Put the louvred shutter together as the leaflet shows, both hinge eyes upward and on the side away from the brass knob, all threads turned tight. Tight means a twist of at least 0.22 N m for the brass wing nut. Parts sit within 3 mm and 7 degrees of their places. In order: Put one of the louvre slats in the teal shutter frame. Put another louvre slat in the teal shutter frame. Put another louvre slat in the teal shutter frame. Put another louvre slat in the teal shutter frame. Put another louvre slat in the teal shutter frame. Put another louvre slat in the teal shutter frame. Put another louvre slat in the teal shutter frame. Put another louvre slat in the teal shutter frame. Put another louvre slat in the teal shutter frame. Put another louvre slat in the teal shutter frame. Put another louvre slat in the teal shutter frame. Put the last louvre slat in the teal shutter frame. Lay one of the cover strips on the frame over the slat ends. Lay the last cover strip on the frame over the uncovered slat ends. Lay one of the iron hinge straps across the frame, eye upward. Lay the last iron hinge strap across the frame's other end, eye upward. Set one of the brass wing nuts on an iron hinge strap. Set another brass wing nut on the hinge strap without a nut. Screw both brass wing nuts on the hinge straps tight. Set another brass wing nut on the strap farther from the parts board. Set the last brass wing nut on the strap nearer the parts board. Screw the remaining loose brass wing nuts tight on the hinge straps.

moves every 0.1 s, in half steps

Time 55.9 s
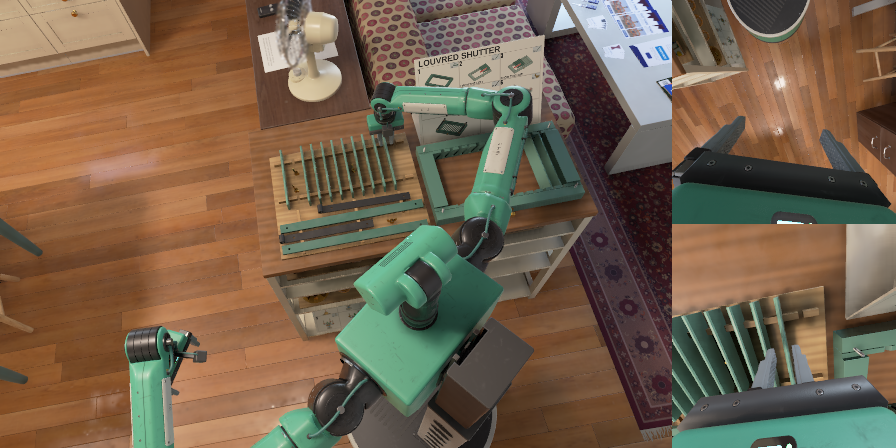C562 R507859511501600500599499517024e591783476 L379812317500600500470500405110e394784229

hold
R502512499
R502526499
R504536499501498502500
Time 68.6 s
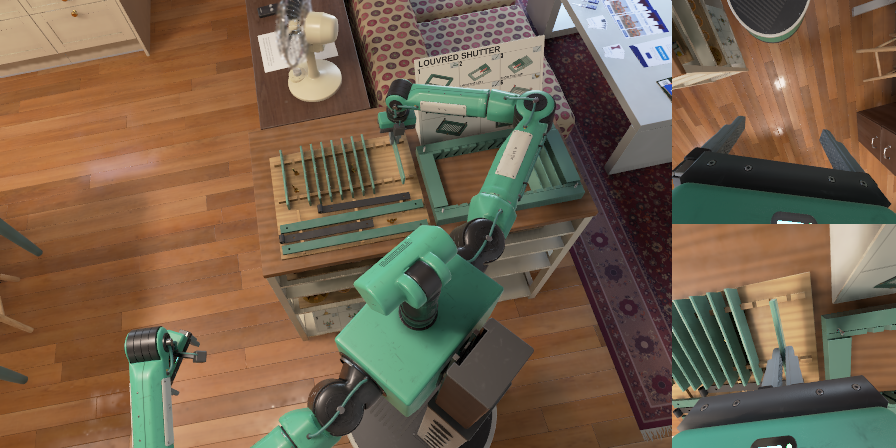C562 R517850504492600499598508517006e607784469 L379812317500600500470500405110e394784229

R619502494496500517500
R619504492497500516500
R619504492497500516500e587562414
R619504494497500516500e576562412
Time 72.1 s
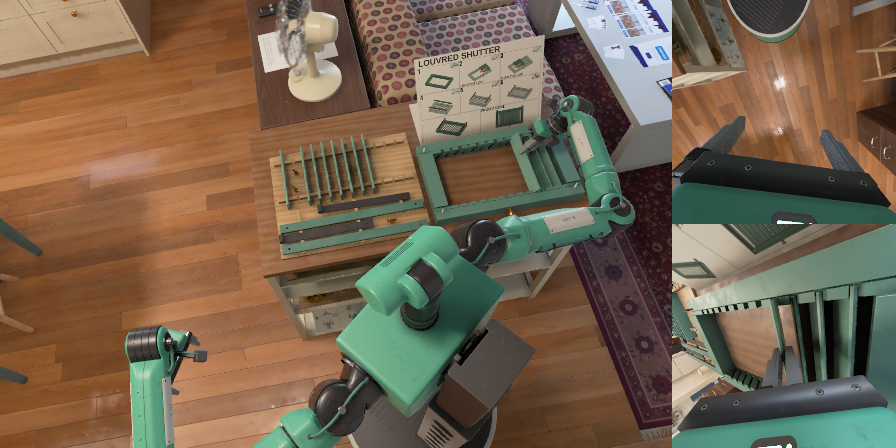C562 R618868498445583490582556514006e649818411 L379812317500600500470500405110e394784229

R483522496e497510499
R490512495e499504498
Re500504500
hold
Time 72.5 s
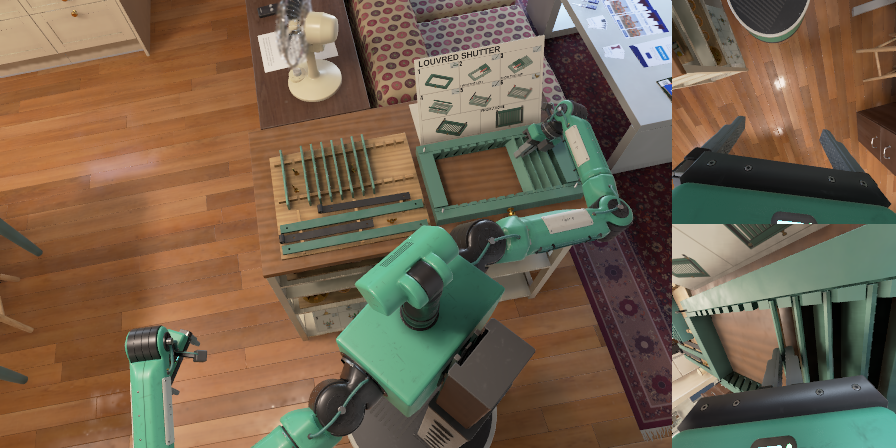C562 R616871498445583490582556514006e649820410 L379812317500600500470500405110e394784229

hold
hold
R499498498500500500510
R501498497500500500506
hold
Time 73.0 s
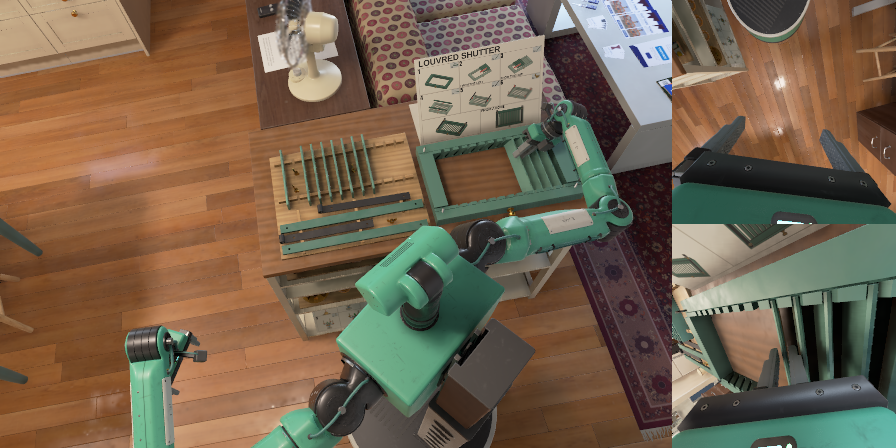C562 R616871498445583490582556514012e649820410 L379812317500600500470500405110e394784229

hold
R506490500
R515476501
R522460502
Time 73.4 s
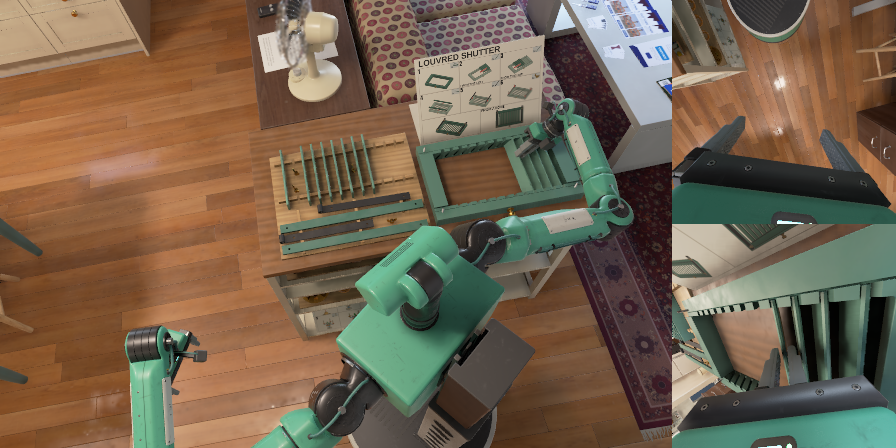C562 R617869498445583490582556514012e649819411 L379812317500600500470500405110e394784229

R523448504
R504450505500500496512e501486508
R468464506501500491500e499492509
R432480506502498489500e498492511
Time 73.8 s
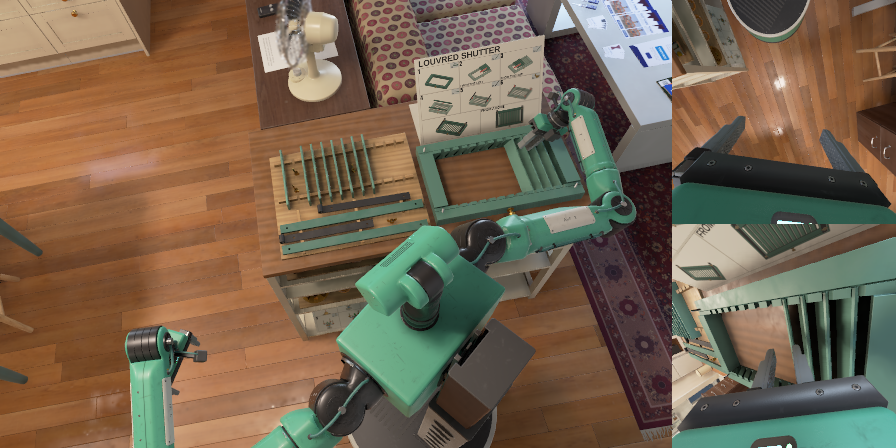C562 R617860500447585491583553514024e649816412 L379812317500600500470500405110e394784229

R401490505501500487500e496492518
R386494504503500486500e493488528
R382494506503500486500e491484538
R384496505503500486500e486478548
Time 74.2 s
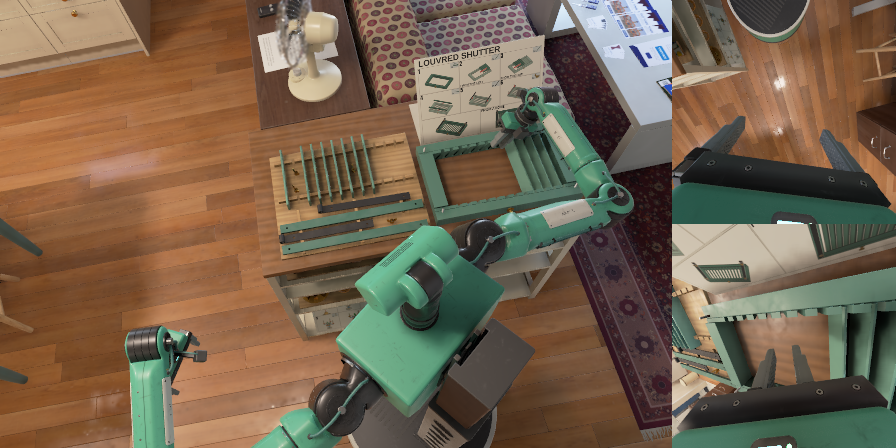C562 R594858502457590492588544515024e648813418 L379812317500600500470500405110e394784229

R384496505503500484500e481472558
R382494504503500484500e474472567
R382494506503500486500e468466574
R383494507503500486500e460458581
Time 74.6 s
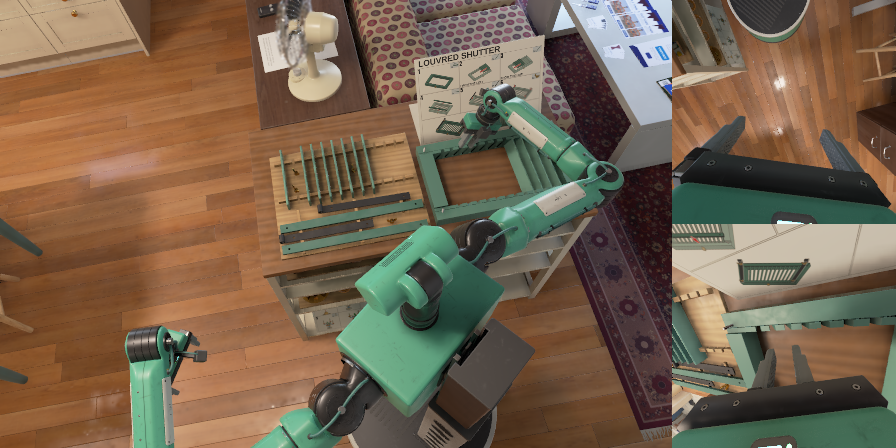C562 R569858503467594494593533516024e643806432 L379812317500600500470500405110e394784229

R384496505503500486500e447458588
R382494506503500486500
R384494505503500486500
R384494505503500484500
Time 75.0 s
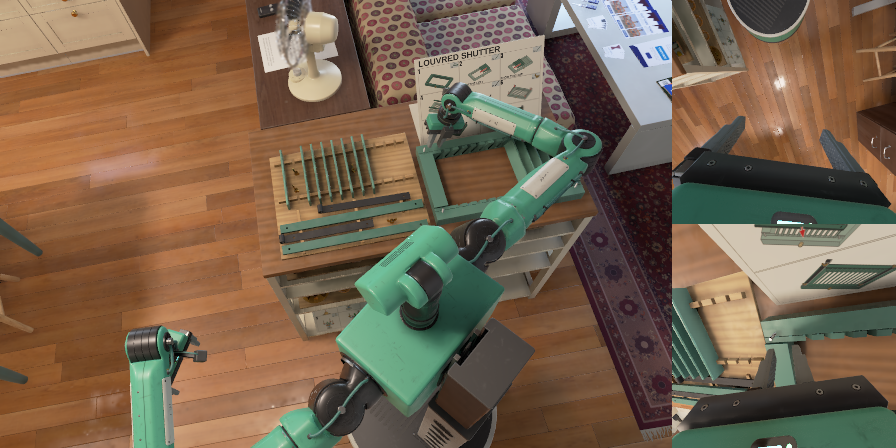C562 R543857505478597496596523517024e630796451 L379812317500600500470500405110e394784229

R385494507503500484500
R383492507503500486500
R384494505503500486500
R384492505503500486500e374452568
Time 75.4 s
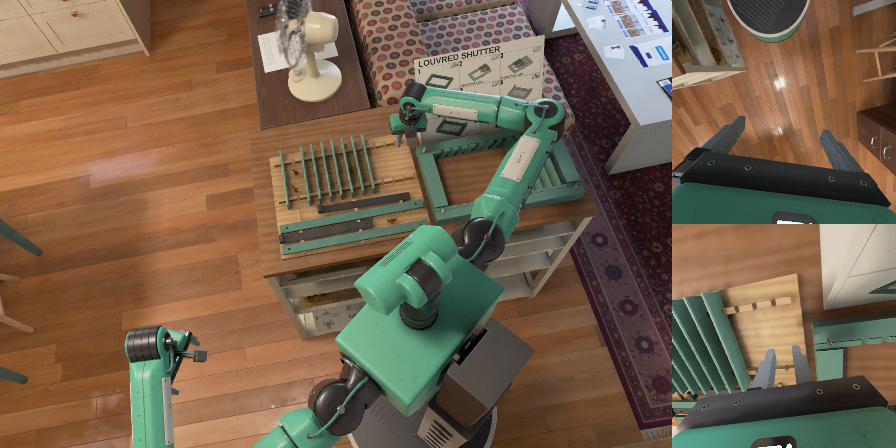C562 R518857506489599497598511517024e608786468 L379812317500600500470500405110e394784229

R384492505503500486500e366450559
R393496506503500486500
R408502505502500489500
R431508504504500492500
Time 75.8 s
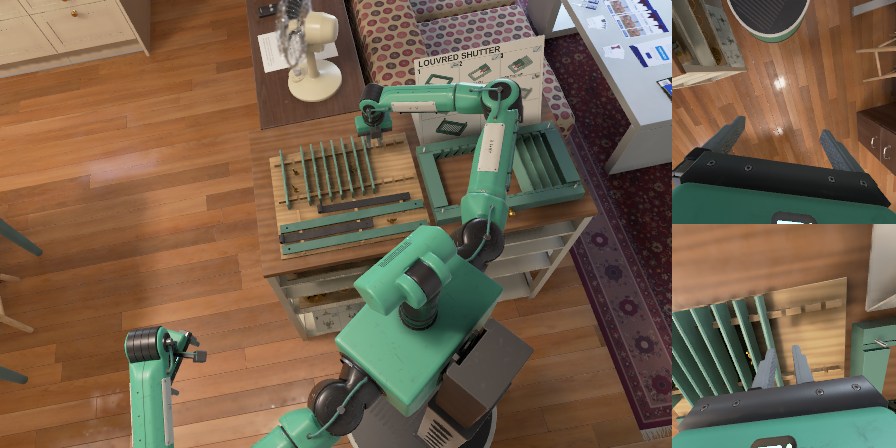C562 R495857508500600499598501518024e581777479 L379812317500600500470500405110e394784229

R462514501
R487514499502500499500
R498506501500500500500
hold
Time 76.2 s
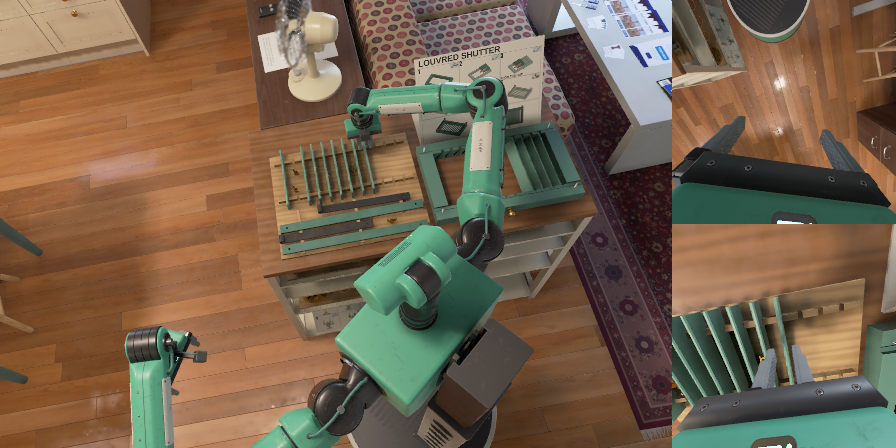C562 R490859508502600500598498517024e574777480 L379812317500600500470500405110e394784229

hold
hold
hold
R504512499
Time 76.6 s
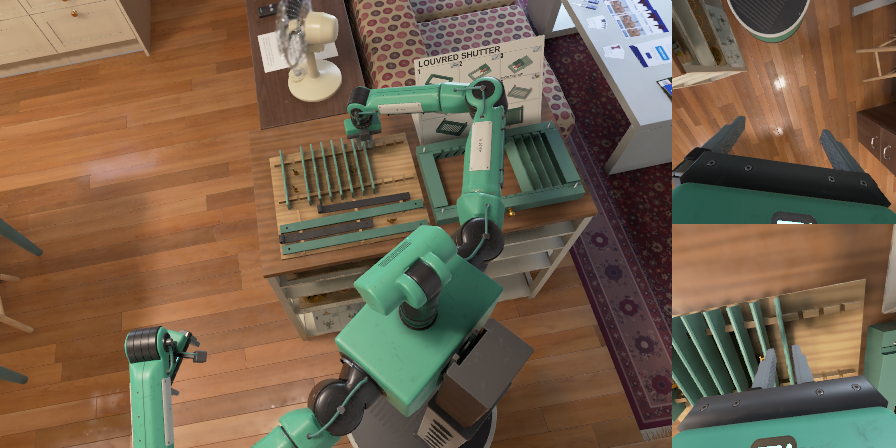C562 R489859508502600500598499518024e574777480 L379812317500600500470500405110e394784229

R504526499501500502500
R504536499
R502538499
R502534499
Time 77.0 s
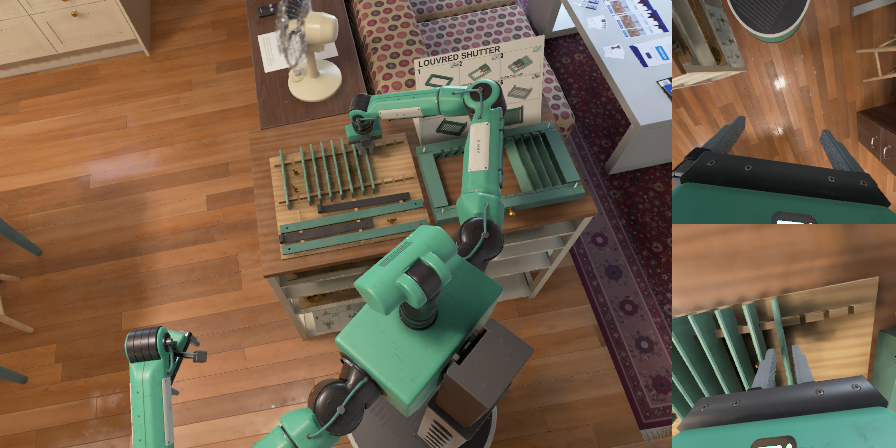C562 R490867508501600500598499518024e573780480 L379812317500600500470500405110e394784229

R502524499
R501512497499502503500
hold
R502498499500500500500
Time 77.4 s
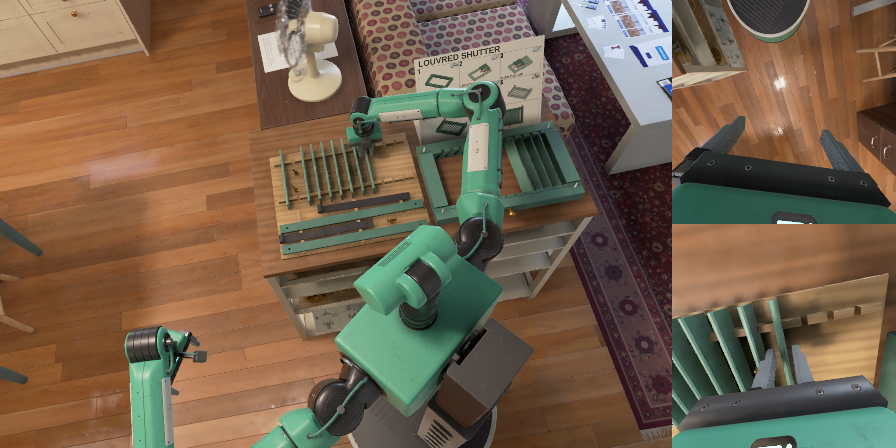C562 R490870508500600499599500517024e573782481 L379812317500600500470500405110e394784229

R502498499500500500476
hold
hold
hold
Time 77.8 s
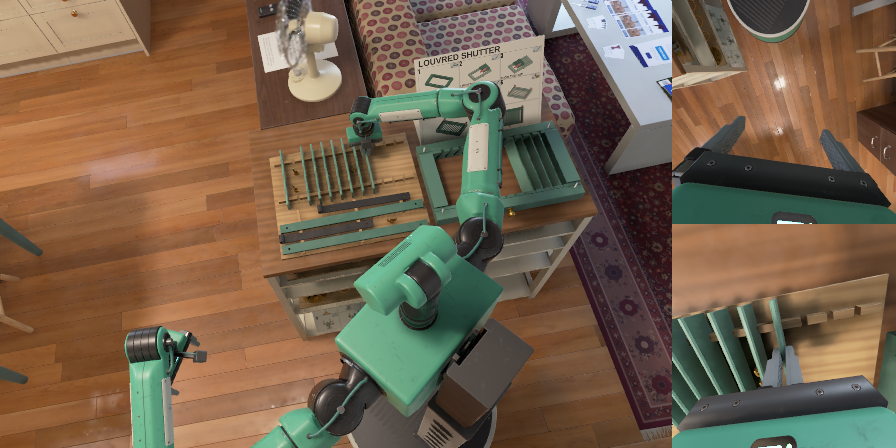C562 R490870508500600499599500517006e573782481 L379812317500600500470500405110e394784229

hold
hold
R500478500
R502456499
R509426496e517472494
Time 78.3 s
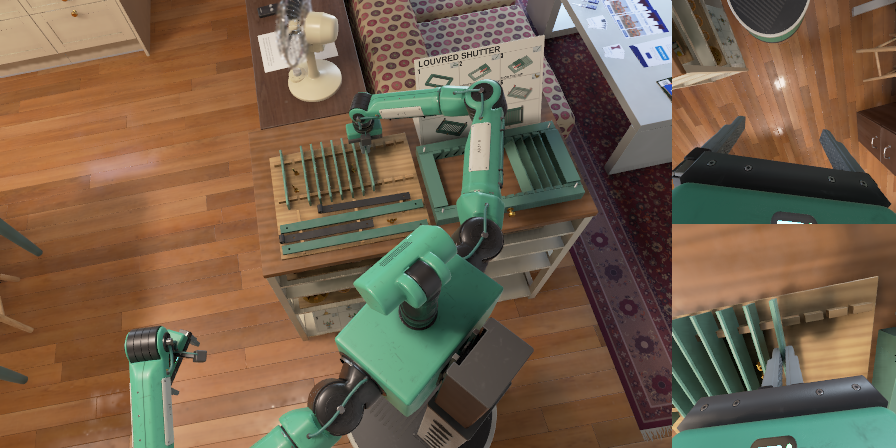C562 R490864508500600499599500517006e574780480 L379812317500600500470500405110e394784229

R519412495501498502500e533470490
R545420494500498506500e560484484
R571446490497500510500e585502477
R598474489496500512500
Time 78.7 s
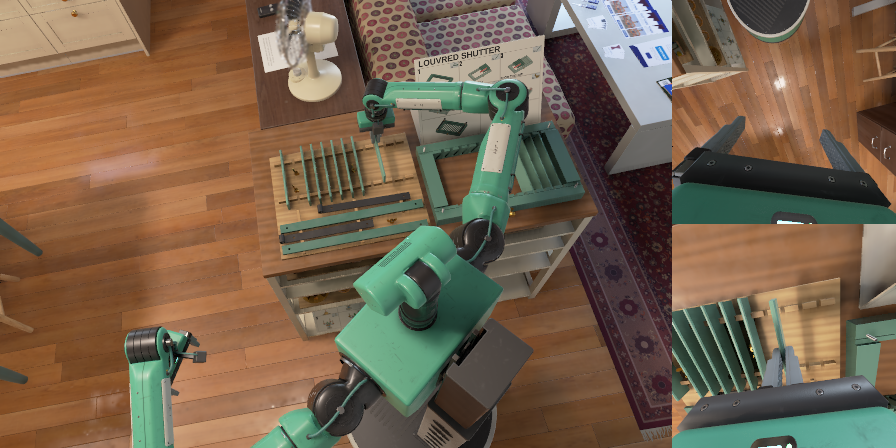C562 R501849507495600499598505517006e588777477 L379812317500600500470500405110e394784229

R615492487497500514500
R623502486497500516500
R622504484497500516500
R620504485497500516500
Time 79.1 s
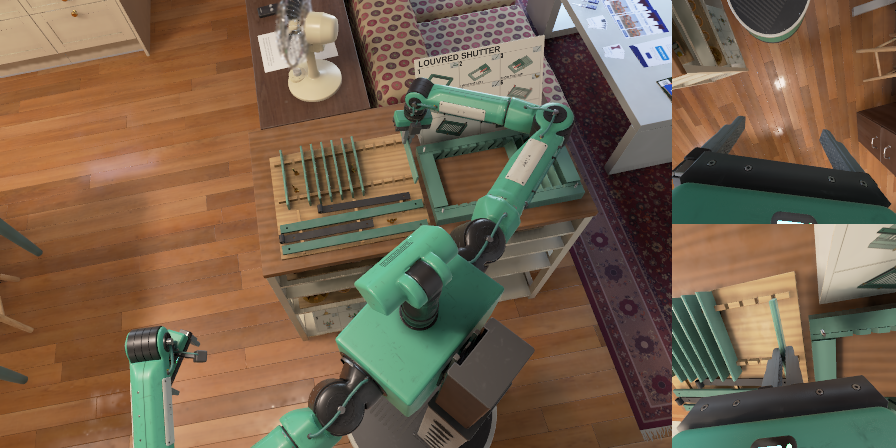C562 R527850504483599497597517517006e615788464 L379812317500600500470500405110e394784229

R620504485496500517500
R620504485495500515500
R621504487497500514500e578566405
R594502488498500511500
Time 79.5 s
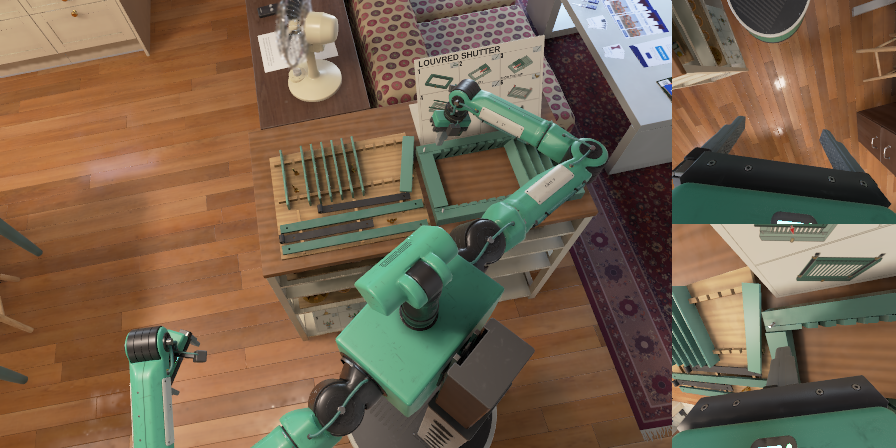C562 R549851502473596495595527516000e635801444 L379812317500600500470500405110e394784229

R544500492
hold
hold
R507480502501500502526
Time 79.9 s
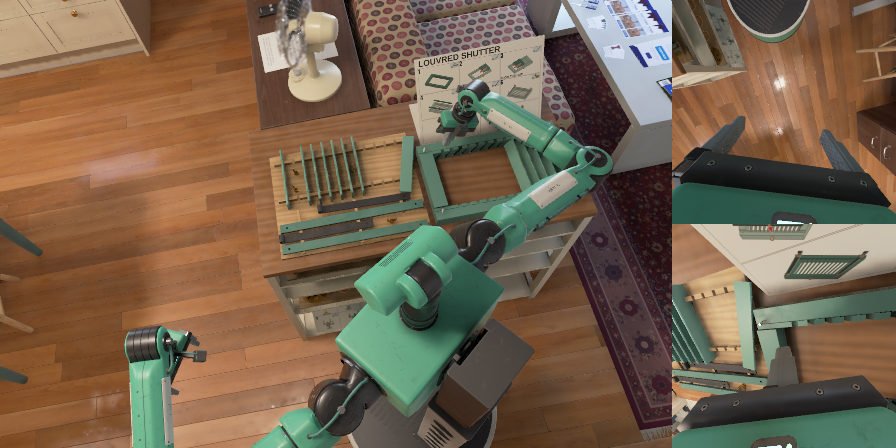C562 R555851501471596494594529516000e638804439 L379812317500600500470500405110e394784229

R522460507500500506500
R539438518498500511500
R552424530497500516500e502516493
R560418535498500518500
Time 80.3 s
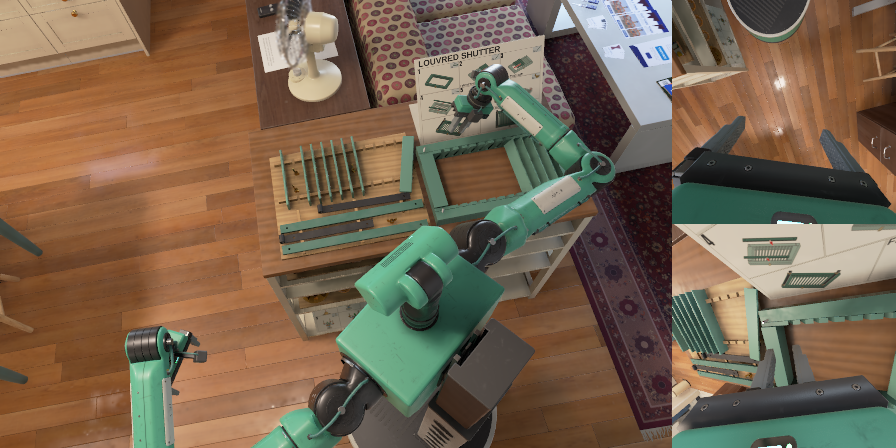C562 R564837506462592494591539516026e639806437 L379812317500600500470500405110e394784229

R563418536496500518500
R562418534496500518500
R562420534498500518500e490498514
R559424533497500516500e486498520
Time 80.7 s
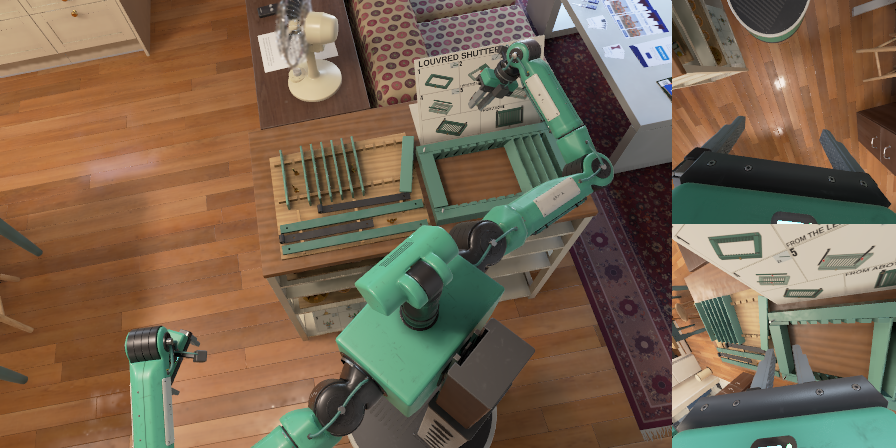C562 R577820514450586492585551515026e639807438 L379812317500600500470500405110e394784229

R552430532497500516500
R538448522498500511500
R524466512500500506500
R512484504
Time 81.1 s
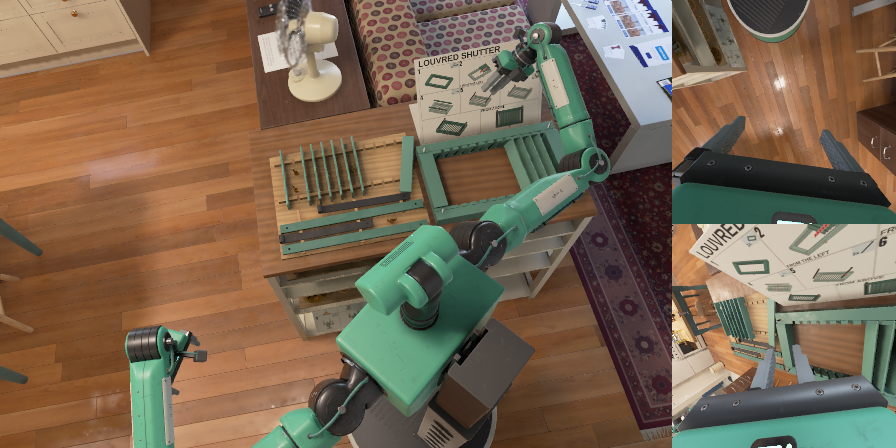C562 R584811518443582491581557514026e636805441 L379812317500600500470500405110e394784229

R504494499500500500500
hold
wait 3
R499498498
R496498500 B500500499
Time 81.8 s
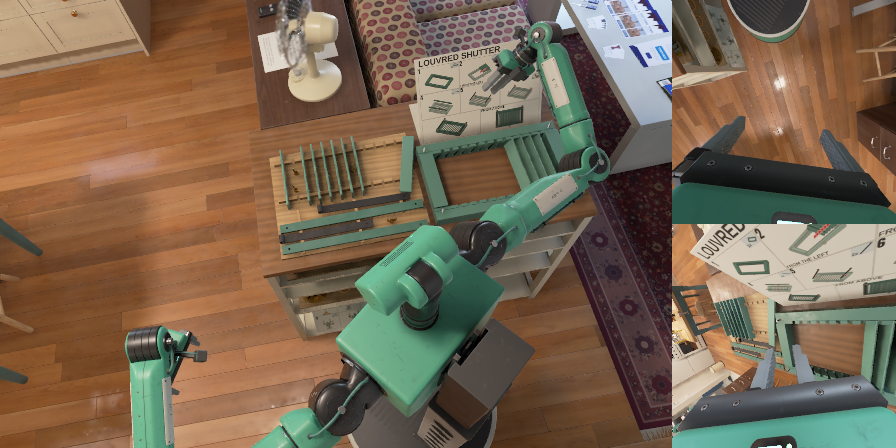C562 R584811518444582490581557514026e636805442 L379812317500600500470500405110e394784229

R491498499500498500500 B500499498
R487498500 B500499496
R484498502500498500500 B499499494
R479498501500498500500 B499498493
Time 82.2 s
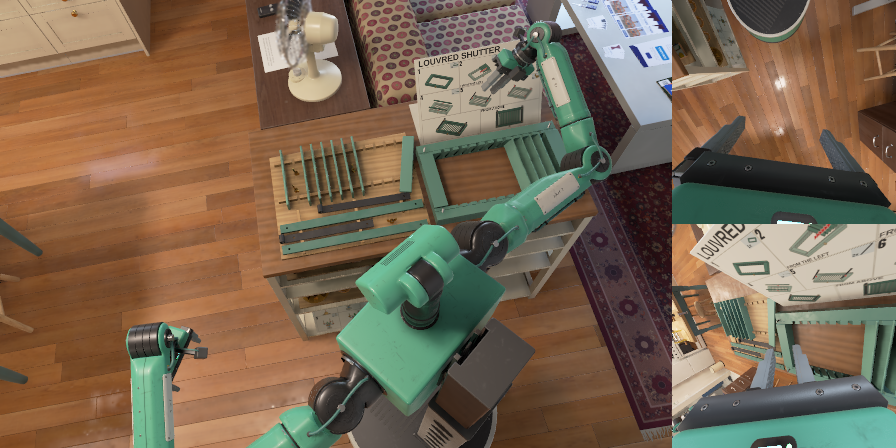C562 R584811519444582490581557514026e637804442 L379812319500600500468500405110e393784231

R476496498500496500500 B499498492
R471498502501496502500 B500498491
R465498504501496502500 B499497489
R461496504500496500500 B499496488
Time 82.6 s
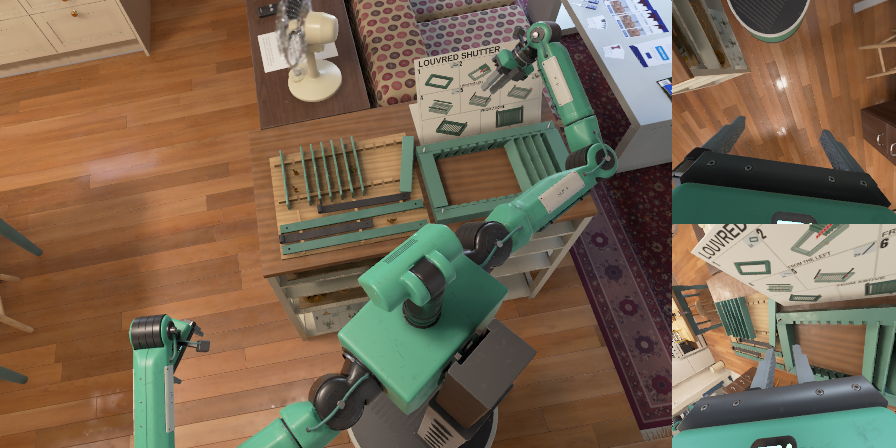C562 R584811519443582490581557514026e640802442 L380812324500600500466500406110e391784235

R461498504500494500500 B499496486
R458498503500494500500 B499497485
R450498504500494500500 B499496484
R446496505500494500500 B499496483
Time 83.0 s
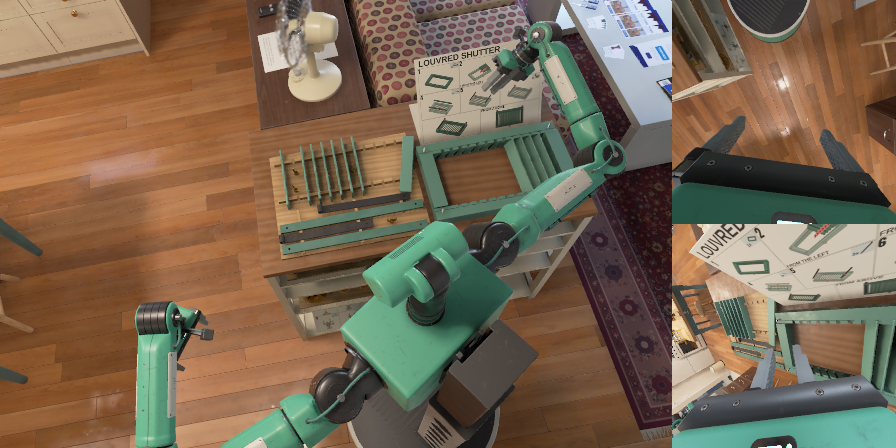C562 R584811518444582490581557514026e644798441 L382812331500600500462500408110e389784242

R445496506502494499500 B498496482
R445498506500492500500 B498495481
R440496505501492502500 B499495480
R437498509501492502500 B499495479
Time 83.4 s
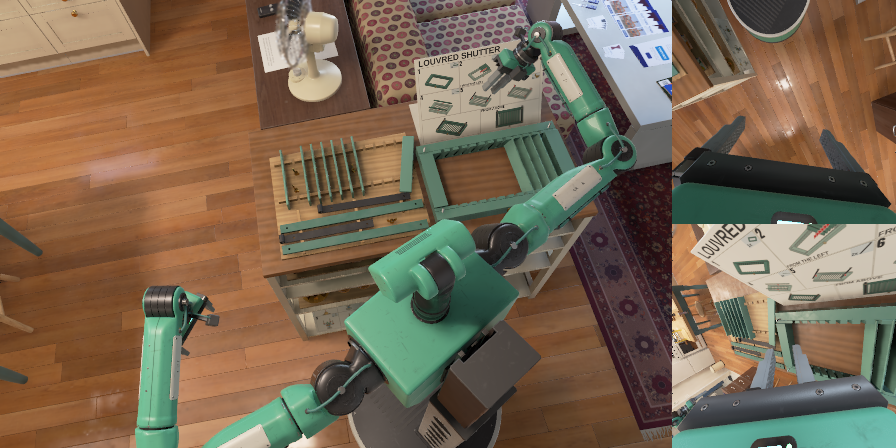C562 R585811519443582490581557514026e648794441 L385812341500600500456500410110e387784250

R433498508500492500500 B498495479
R430496507500492500500 B498494478
R430496507500492500500 B498494477
R430498507501490502500 B498494476
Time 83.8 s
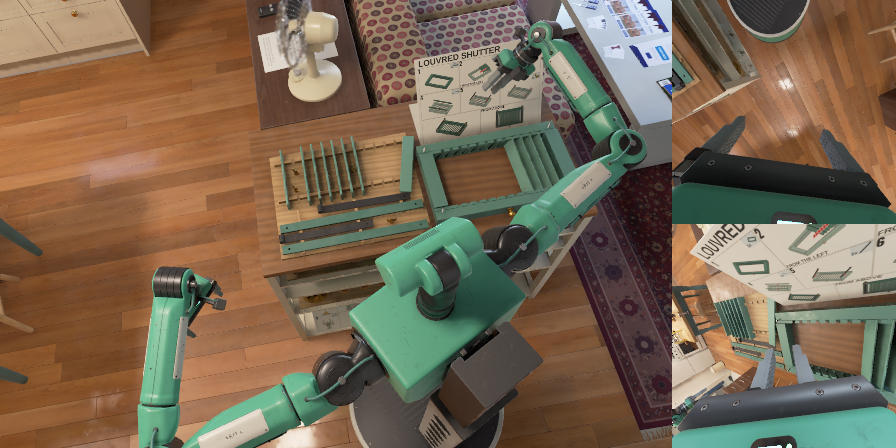C562 R585811518444582490581557513026e653789441 L388812352500600500450500413110e384784261

R428498508503490501500 B498494476
R426498508500492500500 B498494476
R422498508500492500500e463468537 B498494475
R422496508500490500500 B498494475
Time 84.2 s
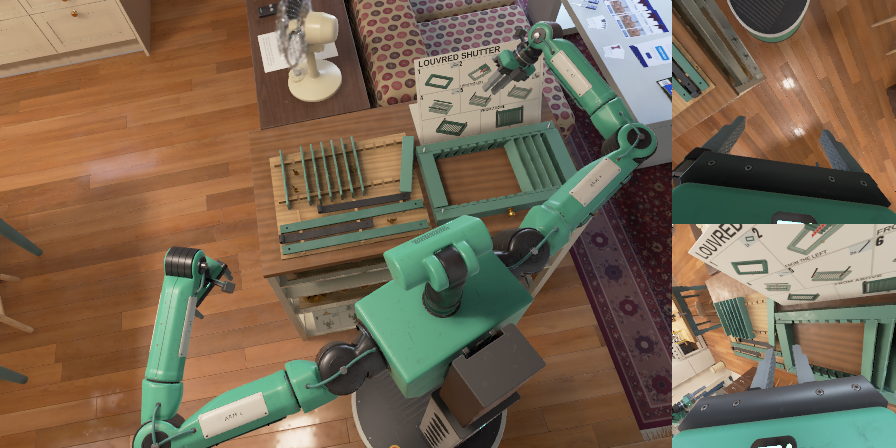C562 R585811518444582490581557513026e657784441 L393812363500600500444500417110e382784273

R424494509503490501500 B498494475
R424500509500490500500 B498493475
R424498509500490500500 B498493474
R423498510500490500500 B498494474
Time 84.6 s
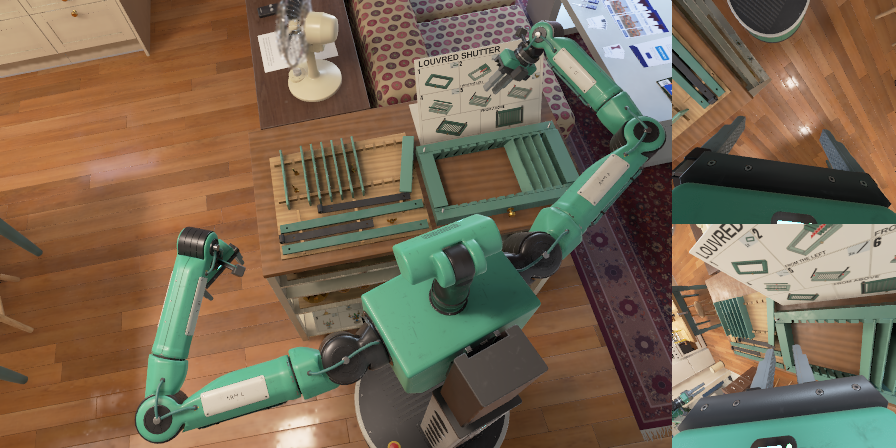C562 R586811518444582490581557514026e660778442 L399812375500600500438500421110e381784285

R424498509501492502500 B498494475
R422496508500492500500 B498494475
R424496507500490500500 B498494475
R426498508500490500500e451478540 B498494476
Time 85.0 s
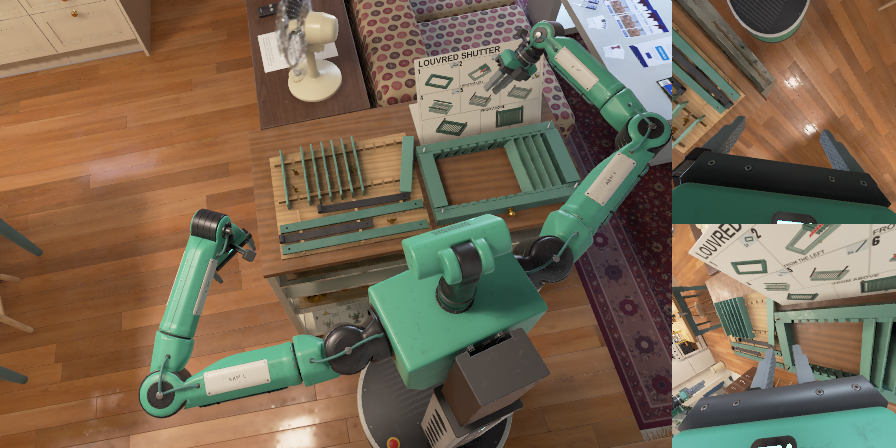C562 R586811518444582490581557513026e662775442 L405812385500600500432500426110e381784298

R426498508503492501500 B498494476
R429496510503492501500 B498494477
R433498508500492500500 B498494478
R433496508500490500500 B498494478
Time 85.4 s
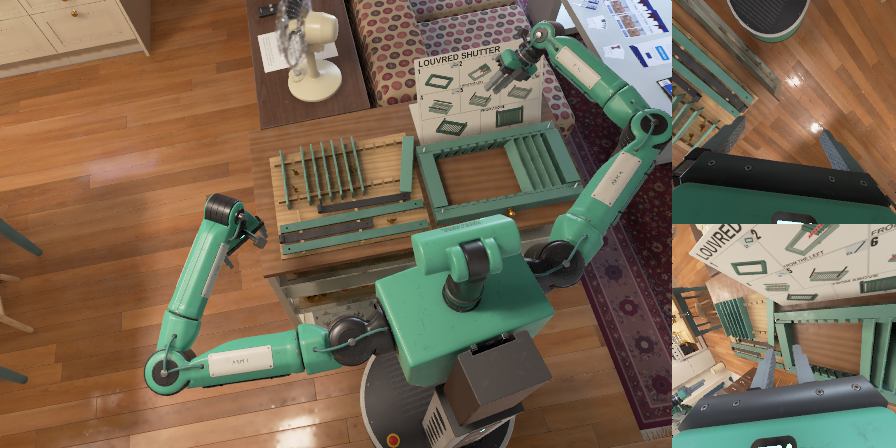C562 R586811518444582491581557513026e663771441 L412812395500600500428500431110e382784309

R436498507500492500500 B499495478
R438498506500492500500 B499495479
R441498507500492500500 B499495480
R443498507501494502500e456490531 B498495482
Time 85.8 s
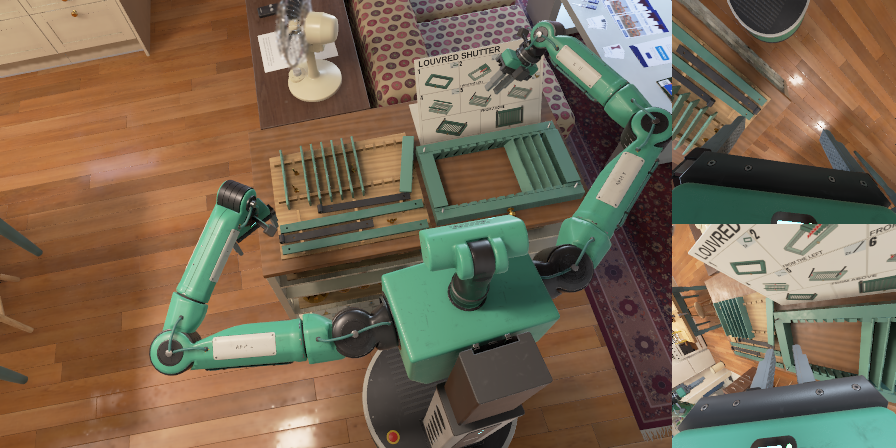C562 R586811518444582490581557513026e663770441 L417812402500600500424500435110e383784319

R447496507501494502500 B498496483
R448496504502494499500 B498496483
R453498505502494499500 B499496484
R457500505500494500500 B499496486
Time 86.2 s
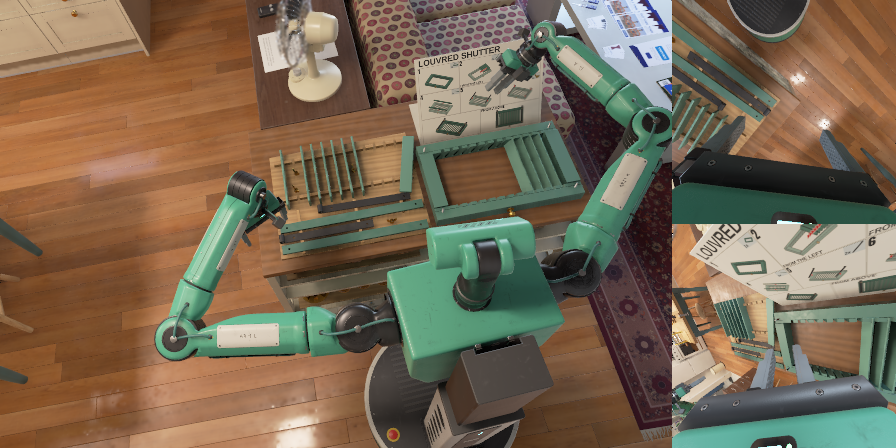C562 R586811518444582491581557513026e663768440 L424812409500600500421500439110e385784327

R463500505 B499497487
R465498503500496500500 B499497488
R468496501500496500500 B500497489
R471496502500496500500 B500498491
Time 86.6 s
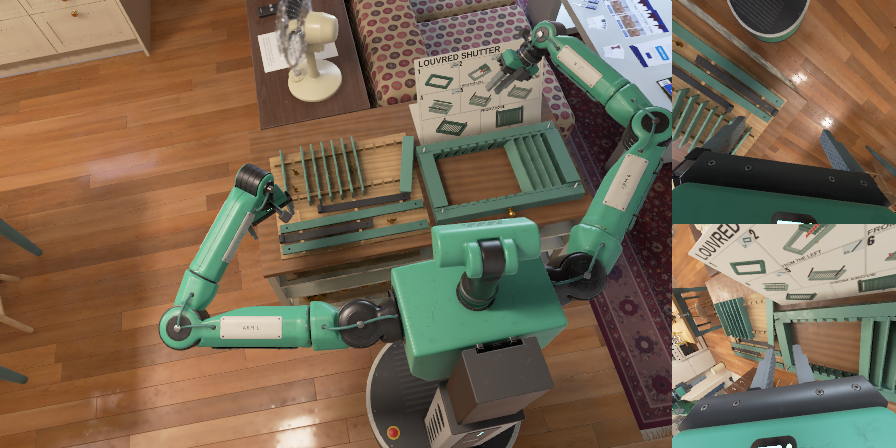C562 R587811518444582491581557513026e662768440 L427812413500600500419500442110e386784333

R478498504 B499498492
R481500501500498500500 B499498493
R487498499503498501500 B499499495
R491498499 B500499496
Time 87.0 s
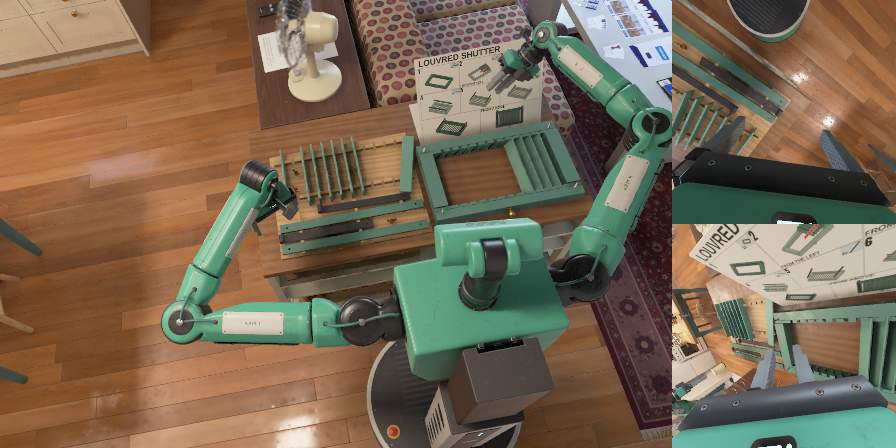C562 R587811518443582492581557513026e663768440 L430812415500600500417500444110e387784336

R493498498500498500500
R497498499
hold
hold
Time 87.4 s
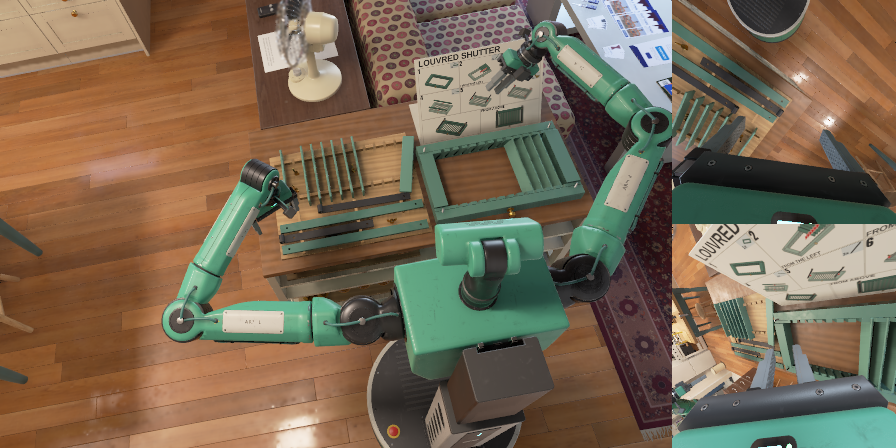C562 R587811518443582491581557513026e662768440 L430812416500600500417500444110e388784337

hold
hold
hold
L512504510500492500460
L529510526500480500460
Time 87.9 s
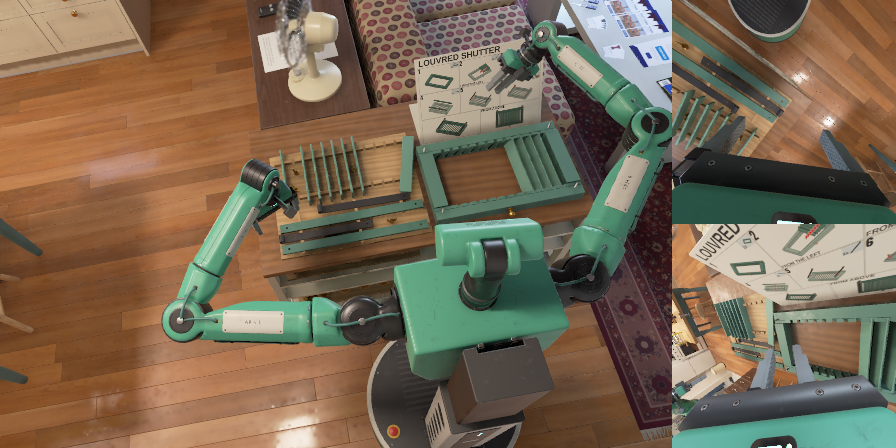C562 R587811518443582491581557513026e662768440 L431812416500600500419500442105e388784338

L552520547500464500460
L569526566500450500471
L580530577500442500500
L583532580500440500500e528476615
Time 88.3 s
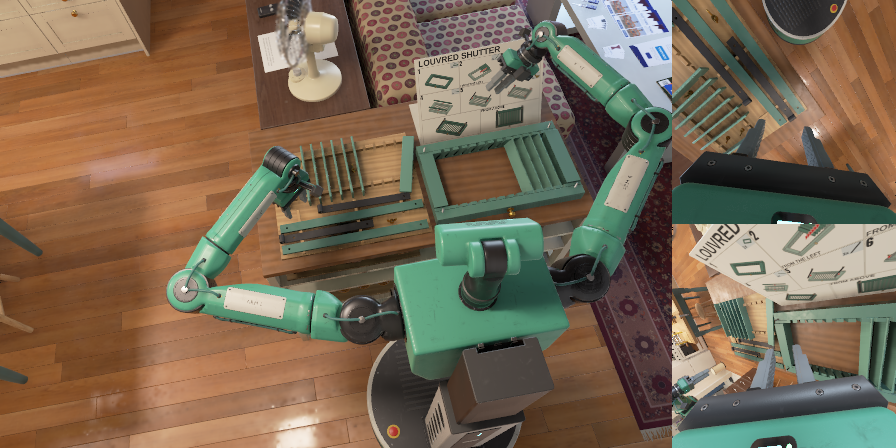C562 R587811518443582491581557513026e662768440 L444818430500600499442499418054e390780356

L586534581503438501500e534478613
L586534581503438501500e543480614
L586534581502438499500
L584532582502438499500
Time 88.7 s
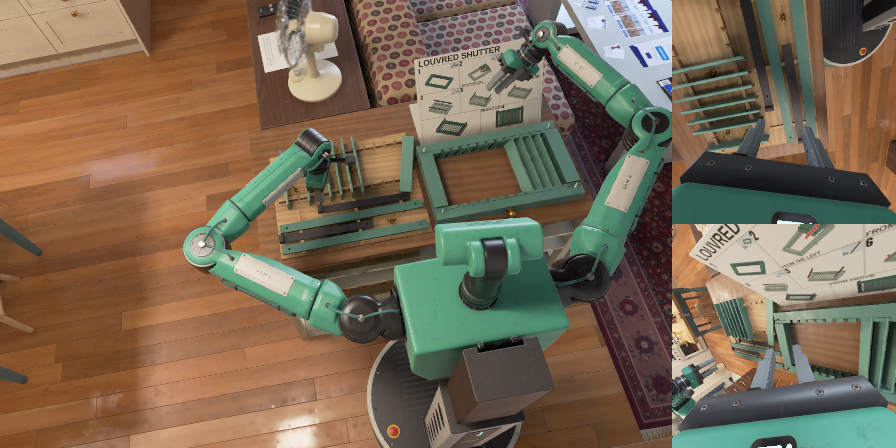C562 R587811518443582491581557513026e662768440 L462826447500600499484499401054e398776380

L583532580502438499500
L583532580502438499500
L583534580502440499500
L583534580503440501500e579504590
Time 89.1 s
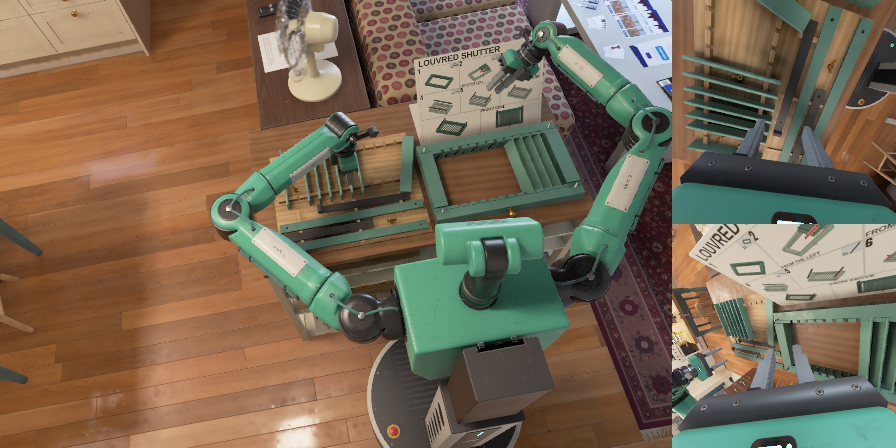C562 R587811518443582491581557513026e663768440 L480833465500600499529499404054e412776401

L581532581503438501500e586506587
L582532582502438499500e590508582
L582532582502438499500e595514576
L581534581503438501500
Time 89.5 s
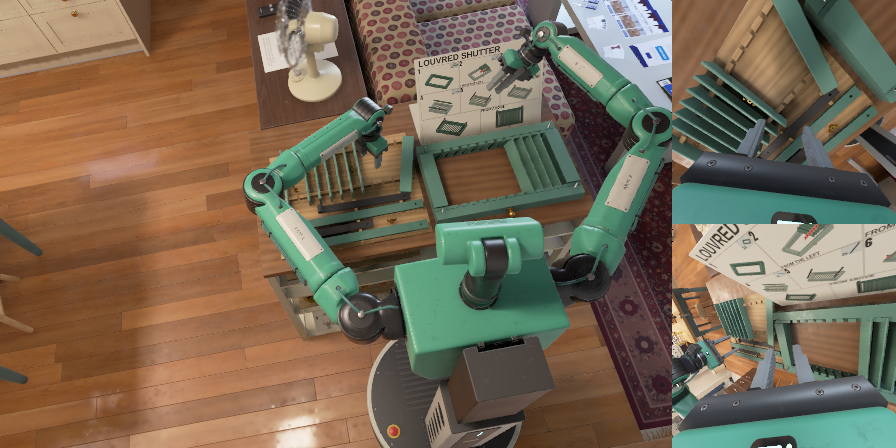C562 R587811518443582491581557513026e663768440 L497840482500600498568499427054e430777418

L584532582504438500500
L582532582504438500500
L579534579502440499500
L576536576502442499500
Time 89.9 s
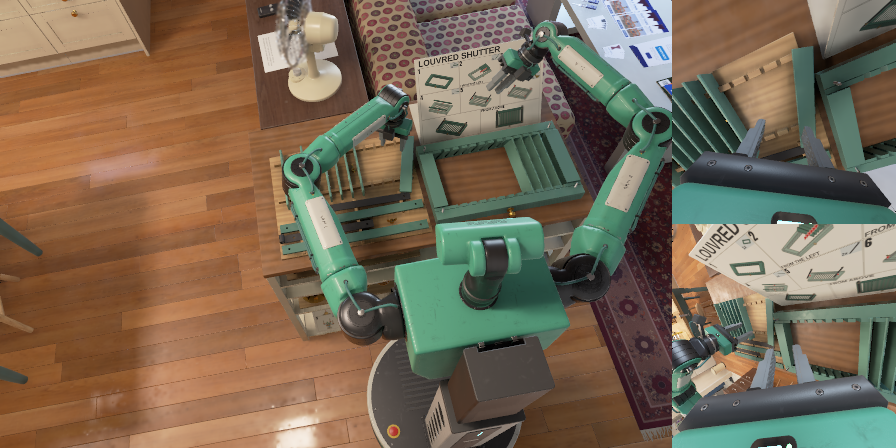C562 R587811518443582491581557513026e663768440 L515848500500600499593500464054e453783430

L561542560502452499500
L544548543503466501500
L522542524504480500500
L505530509
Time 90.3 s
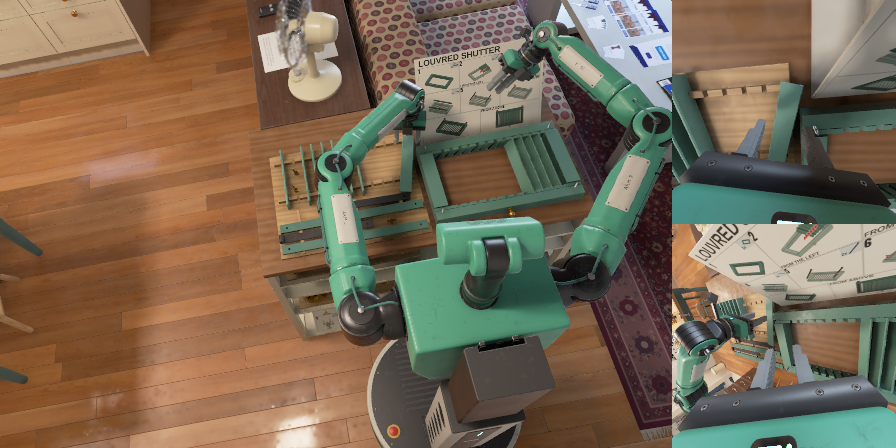C562 R588811518443582491581557513026e663768440 L526858510500600499600500490054e471790435

L496514501502498499500
hold
hold
hold
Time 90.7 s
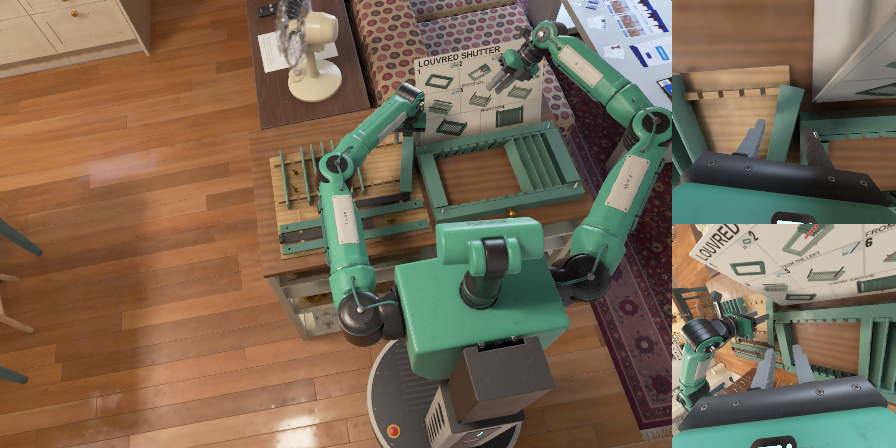C562 R587811518443582491581557513026e663768440 L526860510500600500600500491054e471791435

hold
hold
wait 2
L497500482
L496502467
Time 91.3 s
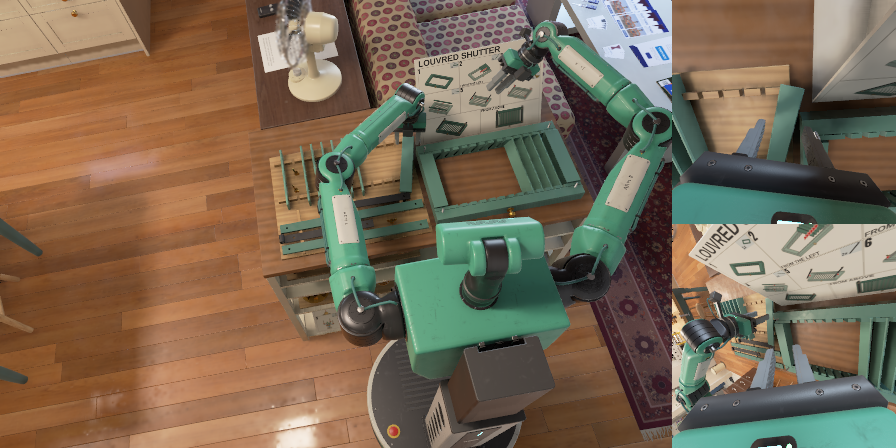C562 R587811518443582491581557513026e663768440 L525860509500600500600500491054e470791435

L494504451
L493506443500502500500
L494508438
L496508437500502500500
